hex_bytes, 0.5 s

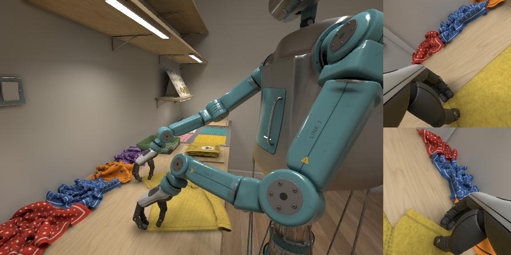R -212 424 805, 0 100 0, -93 0 -36, 25, tips 15 27 124, 21 66 125, 4 67 125. L -118 424 514, 0 100 0, 100 0 4, 23, tips 15 -28 124, 21 -65 125, 4 -67 125. Base. Camera 1220, 0 22 98, 100 -1 0

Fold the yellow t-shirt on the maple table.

8027BE7F9800800800D7980081C7F88007D67F38007E37F47FC849811800800800F3C8077A67E880083C7F180082F7EA800800800
